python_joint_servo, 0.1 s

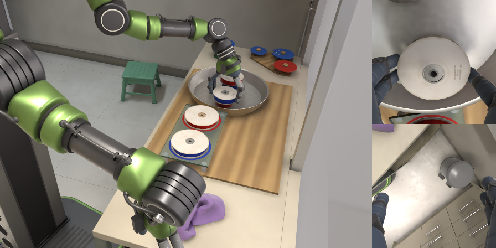R joints -1 41 39 17 -111 26, 645 -184 134, 10 -1 -100, 91 -41 9, 126, tips 0 -75 146, 12 74 147, -12 74 147. L joints 44 11 73 35 -61 117, 470 521 57, -1 0 -100, 99 -13 -1, 86, tips 0 52 145, 12 -52 146, -12 -51 146. Torso joints 828. Base. Camera 868 -524 779, -37 70 -62, 87 49 4
right.servo_j([-0.015, 0.716, 0.679, 0.289, -1.931, 0.455])
right.gripper.move(0.126)
right.move_thumb(0.000, -0.075, 0.146)
right.move_index(0.012, 0.074, 0.147)
right.move_middle(-0.012, 0.074, 0.147)
left.servo_j([0.768, 0.189, 1.267, 0.608, -1.065, 2.050])
left.gripper.move(0.086)
left.move_thumb(0.000, 0.052, 0.145)
left.move_index(0.012, -0.052, 0.146)
left.move_middle(-0.012, -0.051, 0.146)
torso.move(0.828)
base.move(0.000, 0.000, 0.000)

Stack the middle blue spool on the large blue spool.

left.servo_j([0.767, 0.186, 1.278, 0.605, -1.071, 2.057])
left.gripper.move(0.070)
left.move_thumb(0.000, 0.039, 0.145)
left.move_index(0.012, -0.041, 0.147)
left.move_middle(-0.012, -0.042, 0.147)
